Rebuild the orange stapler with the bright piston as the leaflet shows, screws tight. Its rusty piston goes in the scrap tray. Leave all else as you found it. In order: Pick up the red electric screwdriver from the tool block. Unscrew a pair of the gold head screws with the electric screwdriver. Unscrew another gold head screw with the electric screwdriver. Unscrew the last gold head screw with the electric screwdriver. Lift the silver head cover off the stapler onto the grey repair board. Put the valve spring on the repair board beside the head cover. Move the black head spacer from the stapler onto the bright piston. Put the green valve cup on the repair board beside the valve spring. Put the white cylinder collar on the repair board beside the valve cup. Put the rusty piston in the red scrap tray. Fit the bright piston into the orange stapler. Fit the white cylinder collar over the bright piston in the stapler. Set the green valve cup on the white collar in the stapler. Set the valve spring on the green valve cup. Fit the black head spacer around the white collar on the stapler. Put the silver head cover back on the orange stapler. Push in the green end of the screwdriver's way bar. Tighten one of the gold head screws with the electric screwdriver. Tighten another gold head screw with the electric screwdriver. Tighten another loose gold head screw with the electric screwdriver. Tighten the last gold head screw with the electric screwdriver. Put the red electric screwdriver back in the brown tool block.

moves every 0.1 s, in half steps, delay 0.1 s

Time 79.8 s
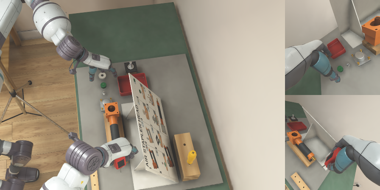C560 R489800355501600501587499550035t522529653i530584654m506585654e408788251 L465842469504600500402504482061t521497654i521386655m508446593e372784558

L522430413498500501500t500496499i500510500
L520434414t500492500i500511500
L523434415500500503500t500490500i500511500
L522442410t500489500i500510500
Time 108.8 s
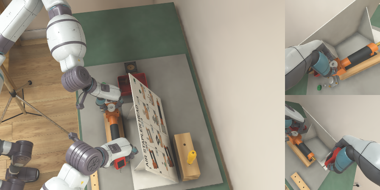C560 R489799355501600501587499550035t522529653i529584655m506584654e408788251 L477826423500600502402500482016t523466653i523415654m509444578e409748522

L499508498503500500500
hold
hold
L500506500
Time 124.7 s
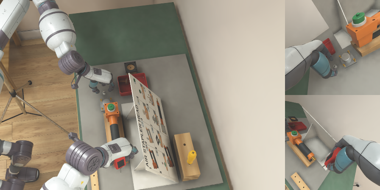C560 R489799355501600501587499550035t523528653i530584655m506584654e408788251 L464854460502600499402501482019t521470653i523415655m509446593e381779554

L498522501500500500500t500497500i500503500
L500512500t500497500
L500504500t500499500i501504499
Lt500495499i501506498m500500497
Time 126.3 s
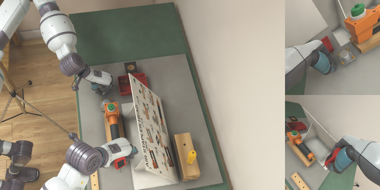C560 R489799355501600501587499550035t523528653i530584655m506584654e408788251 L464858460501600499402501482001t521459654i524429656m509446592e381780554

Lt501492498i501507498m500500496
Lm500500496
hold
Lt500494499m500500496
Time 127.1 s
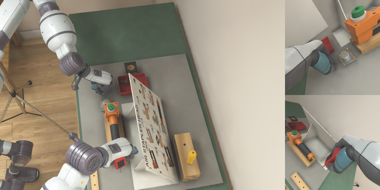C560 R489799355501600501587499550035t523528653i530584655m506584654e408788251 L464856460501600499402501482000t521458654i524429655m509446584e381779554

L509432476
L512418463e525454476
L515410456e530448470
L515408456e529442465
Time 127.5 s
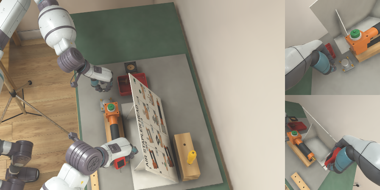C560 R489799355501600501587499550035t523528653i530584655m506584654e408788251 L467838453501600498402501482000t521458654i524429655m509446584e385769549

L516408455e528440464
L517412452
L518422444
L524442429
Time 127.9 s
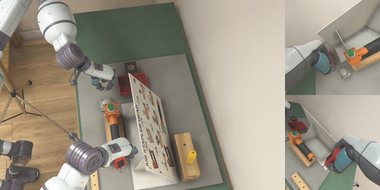C560 R489799355501600501587499550035t523528653i530584655m506584654e408788251 L470819442501600498402501482000t521458654i524429655m509446584e391756541

L528466418e558446431
L526488422t502493498m500499499e558462434
L522502436e549476445
L514514459499500498500
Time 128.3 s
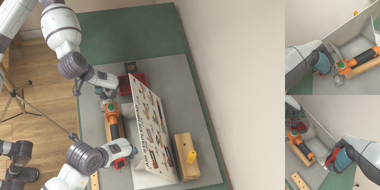C560 R489800354501600501587499550035t523528653i530584655m506584654e408788251 L476815426500600499402500482001t521458653i524429656m509445583e403747527

L505522481
L501518494
hold
hold
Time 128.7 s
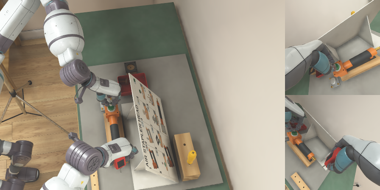C560 R489799355501600501587499550035t523528653i530584655m506584654e408788251 L477818424501600499402501482001t522458653i524429656m509445583e406746524

hold
L499506498
L499510498499500498500
L500514500
L500512500
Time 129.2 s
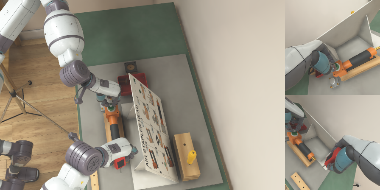C560 R489799355501600501587499550035t523528653i530584655m506584654e408788251 L477820423502600498402501482001t522458653i524429656m509445583e406747525

hold
L497502500
hold
hold
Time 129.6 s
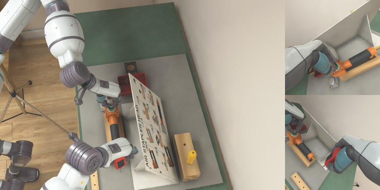C560 R489799355501600501587499550035t523528653i530584655m506584654e408788251 L477821423502600498402502482001t522458653i524429656m509445583e406747525

L500502500t501495499i501505499
L500504500t500498500i500502500
Lt500501500i500499500
Rt502538487
Lt500501500
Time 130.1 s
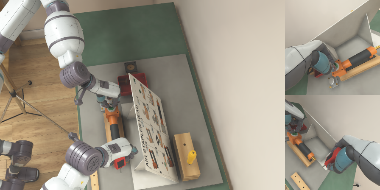C560 R489799355501600501587499550035t522528653i530584655m506584654e408788251 L477822423502600498402501482002t521459654i524428656m509445583e406748525

Lt500502500i500498500
Lt500503500i499497500
Lt500506500i499492500m500500503
Lt500509500i499490500
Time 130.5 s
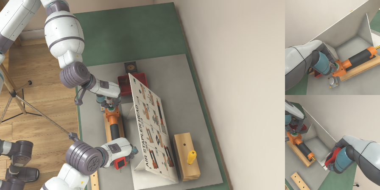C560 R489799355501600501587499550035t522528653i530584655m506585654e408788251 L477822423502600498402501482007t521462654i524424656m509445584e406748525

L500496500t500510500i499489499
L500478500t500511500i499490499m500500503
L500460503t500511500i498490500
L498460517t500511500i498489500m500500503
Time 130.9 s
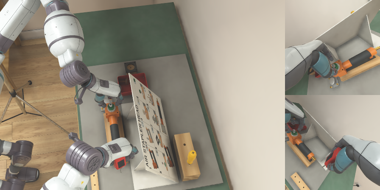C560 R489799355501600501587499550035t522528653i530584655m506585654e408788251 L477819424502600498402501482024t521473654i523413655m509445587e406747525

L496474538t500511500i499489500m500500503e473512531
L497490565t500511500i500489500e462530549
L495500586501498502500t500507500i500493500m500501504e449536561
L493504600t500502500e438546570
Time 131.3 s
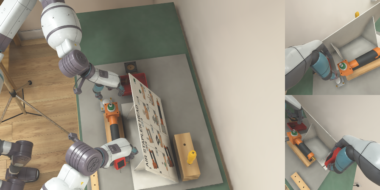C560 R489799354501600501587499550035t522528653i530584655m506585654e408788250 L476814433502600498402501482045t521487654i521399655m509445590e400749531

L493504606502500499500e430556573
L495508609e429564569
L501512607e433566561
L515524602e443560548
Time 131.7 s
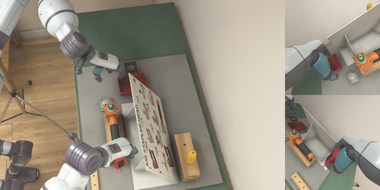C560 R488799355501600501587499550035t522528653i530584655m506585654e408788250 L475816459502600498402502482046t521487654i521397655m509446593e381764549

L528534597501498502500e458556537
L541544587
L549554578
L555560569
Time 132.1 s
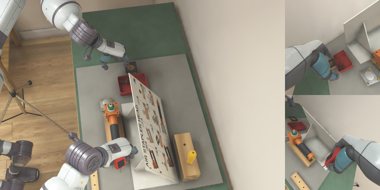C560 R489799355501600501587499550035t522528653i530584655m506585654e408788250 L483826478501600499402501481045t521487654i521397655m509446593e375774555

L558562564
L554558557
L546552548
L531544531
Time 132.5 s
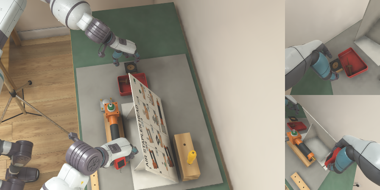C560 R489799355501600501587499550035t522528653i530584655m506585654e408788250 L494838491501600499402500481045t521487654i521397655m509446593e376778556

L516538515
L505522504
hold
Rt504538487
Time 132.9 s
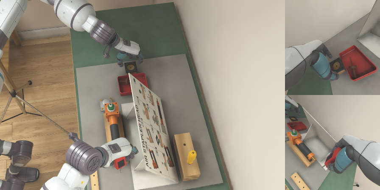C560 R489799355501600501587499550035t522528653i530584655m506585654e408788251 L496843493501600499402501481045t521487654i521397655m509446593e376779556

hold
L500502500
L500512500
L499522498500502500500e500512503
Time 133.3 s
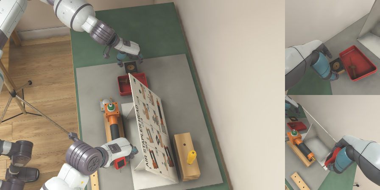C560 R489799355501600501587499550035t522528653i530584655m506585654e408788251 L496844493502600499402501481045t521487654i521397655m509446593e377780556

L499524498e500512503
L497520500e503510500
L499512498
L500504500
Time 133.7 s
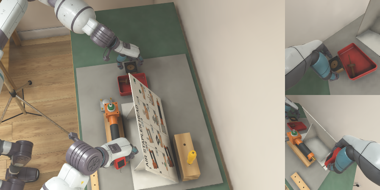C560 R489799355501600501587499550035t522528653i530584655m506585654e408788250 L496848493502600499402501482045t521487654i521397655m509446593e377782556

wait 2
Lt500498500
Lt500495500i500504500
hold
Lt500496500i500504500
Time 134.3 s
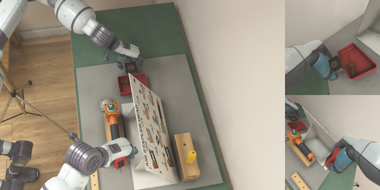C560 R489799355501600501587499550035t522528653i530584655m506585654e408788250 L496849493502600499402501482043t521485654i521398655m509446593e377782556

Lt500496500i500505500
Li500505500
Lt500497500i500506500
Lt500499499i500502499
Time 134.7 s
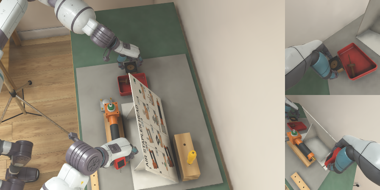C560 R489799355501600501587499550035t522528653i530584655m506585654e408788250 L496849493502600499402501482036t521481654i521404655m509446593e377782556

Lt501495499i501505499m500500498
Lt501491499i501508499m500501496
L500498500t501490499i501509499
L499484498t500490499i501509499m500500496
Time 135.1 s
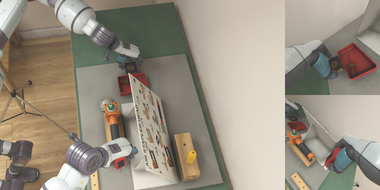C560 R489799355501600501587499550035t522528653i530584655m506585654e408788250 L496849493502600499402501482034t522480653i521405654m509446590e377782556

L498468497i501510499m500500496
L491456484m500500496
L481452469m500500496
L471446452
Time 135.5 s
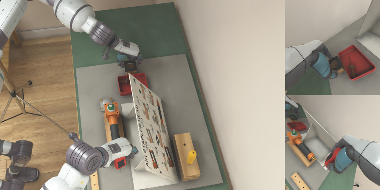C560 R489799355501600501587499550035t522528653i530584655m506585654e408788250 L495842491502600499402502482034t521480653i521405654m509446585e376779556

L464436439t501490499m500500496
L460432435
L461432432i501509499m500499497
L461432432e515464484
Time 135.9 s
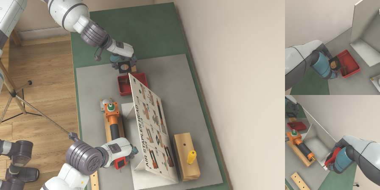C560 R489799355501600501587499550035t522528653i530584655m506585654e408788250 L488830479502600499402502482034t521480653i521405654m509446581e377774554

L460432430
L462436426m500499498
L466442418
L474460409
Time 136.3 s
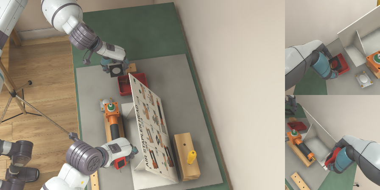C560 R489799355501600501587499550035t522528653i530584655m506585654e408788251 L479814462502600499402502482035t521480653i521405654m509445579e382762548

L481478402e551444449
L490498397e561450441
L498510398500502500500e563454434
L500518407e560460434
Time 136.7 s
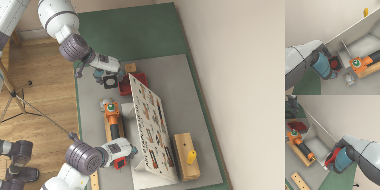C560 R489799355501600501587499550035t522528653i530584655m506585654e408788251 L476811441502600499402502482035t521480653i521405654m509444578e395750535

L500520417e554470442
L500526440
L501536464
L500540487
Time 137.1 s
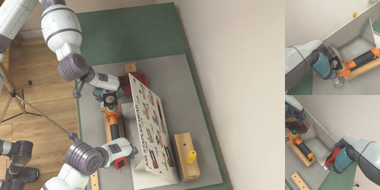C560 R489799354501600501587499550035t522528653i530584655m506585654e408788251 L476815426502600500402502483035t521480653i521405654m509444578e403746526

L499536498
Rt505538488 L498522501
hold
hold
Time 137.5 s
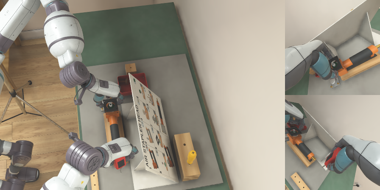C560 R489799355501600501587499550035t522528653i530584655m506584654e408788251 L476822425502600500402502483035t521480653i521405654m509444578e406747525

hold
L501508502
L501516502497500500500
L501518502
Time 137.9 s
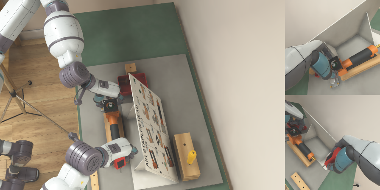C560 R489799355501600501587499550035t523528653i530584655m506584654e408788251 L476823424502600499402502483035t521480653i521405654m509444578e406748525

L501516502
L501514502
L500514500
L500512500
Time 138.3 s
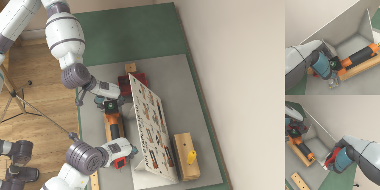C560 R489799355501600501587499550035t523528653i530584655m506584654e408788251 L477826425502600498402502483035t521480653i521405654m509444578e407749525

L499512498
L497508500
hold
hold
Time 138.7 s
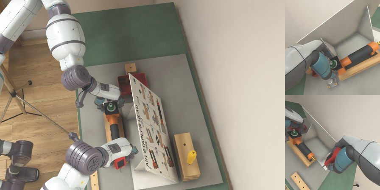C560 R489799355501600501587499550035t523528653i530584655m506584654e408788251 L477829425502600498402502483035t521480653i521405654m509444578e407750525

L500502500t500495500i500505500
Lt499500500i500501500
Lt500501500i500499500
hold
Lt500501500i500499500
Lt500501500i500499500
Lt500505500i500495500m500500501
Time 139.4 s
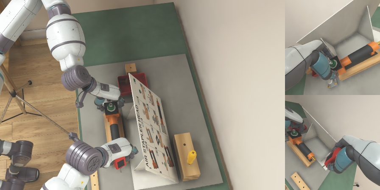C560 R489799355501600501587499550035t523528653i530584655m506584654e408788251 L477829425502600498402502483038t521482653i521403655m509444578e407750525

Lt500506500i500494500m500501507
Lt500504500m500502509
Lm500502509
Lm500500507
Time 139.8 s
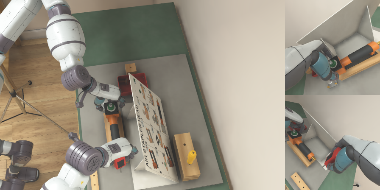C560 R489799355501600501587499550035t523528653i530584655m506584654e408788251 L477829425502600498402502483045t521487653i521398655m509446586e407750525

L500496500m500499505
L500476500e495498504
L498452501e488490504
L498438501m500500501e482482503
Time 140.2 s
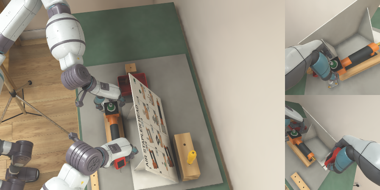C560 R489799355501600501587499550035t523528653i530584655m506584654e408788251 L477826425502600498402502483045t521487653i521397655m509446592e407750525

L498440504
L493464518
Rt503538487i499475492m500488496 L487494535
L480530553
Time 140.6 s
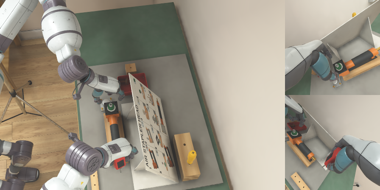C560 R489799354501600501587499550035t523528653i530584655m506584654e408788250 L475816428502600498402502483045t521487653i521397655m509446593e401748529

L478554560
L478578554e477558550
L481592542e489562541
L485596536
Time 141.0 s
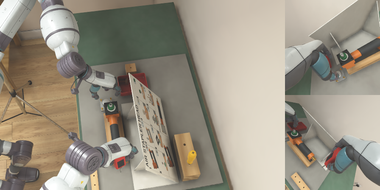C560 R489799355501600501587499550035t522529653i529584655m505585654e408788251 L470832440502600498402502483045t521487653i521397655m509446593e396759539

L486590531
L490570520
L494548512
L498524504
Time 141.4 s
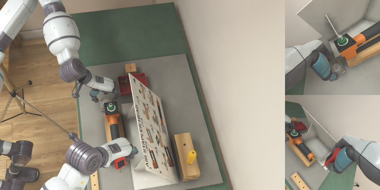C560 R489799355501600501587499550035t522529653i529584655m505585654e408788250 L469847444502600498402502483045t521487653i521397655m509446593e395766543

hold
hold
hold
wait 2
L499516498500502503500t500496500i500504500
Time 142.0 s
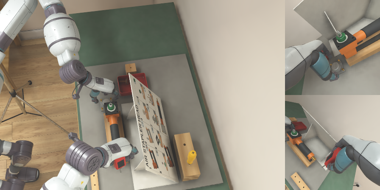C560 R489799355501600501587499550035t522529653i529584655m505585654e408788251 L468848444502600498402502483045t521487653i521397655m509446593e395767543

L497530500t500495500i500505500
L498536501t500495500i500505500
L498530501t500496500i500505500
L497518500t500496500i500505500
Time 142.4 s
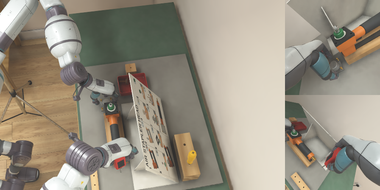C560 R489799355501600501587499550035t522529653i529584655m505585654e408788251 L468854444501600498401500483038t521482653i521402655m509446593e397769542

Lt500496500
Lt500501500i500501500
Lt500497500i500504500m500500499
Lt500499500i500502500m499500500
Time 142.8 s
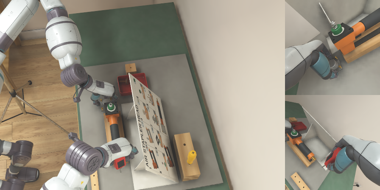C560 R489799355501600501587499550035t522529653i529584655m505585654e408788251 L468855444501600498401501483033t521480653i521407655m509446592e397769542

Lt500495500i501505500
Lt500495500i501505500m500500501
hold
Lt500496500i500505500
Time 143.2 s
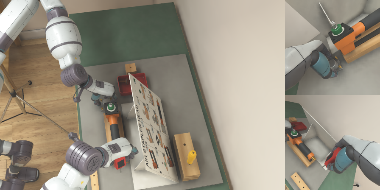C560 R489799355501600501587499550035t522529653i529584655m505585654e408788251 L468855444501600498401501483025t521474653i523412655m508446593e397769542

Lt500496500i500505500
Lt500496500i499500500
L500500500t500495500i500499500
Lt500499500i500501500
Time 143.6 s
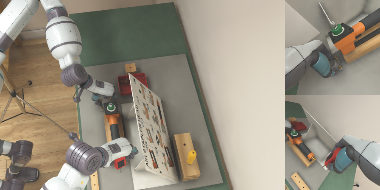C560 R489799355501600501587499550035t522529653i529584655m505585654e408788251 L468855444501600498401501483020t522471653i522414655m509446593e397769542

Rt502538488 Lt500495499i501507499m500500499
Lt501491498i502512498m500501496
Lt501486497i502515497
L500496500m500500496
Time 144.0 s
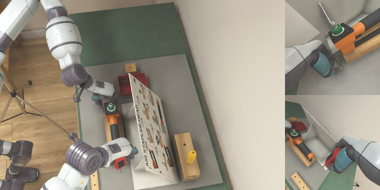C560 R489799355501600501587499550036t521529653i529584655m505585654e408788251 L468856444501600498401501483017t522469653i523416655m509446591e397769542

L500482500t501485497i502514497m500500496
L500462500m500500496e490492503
L498434501m500500496e481482505
L498412501m500500496e477472503
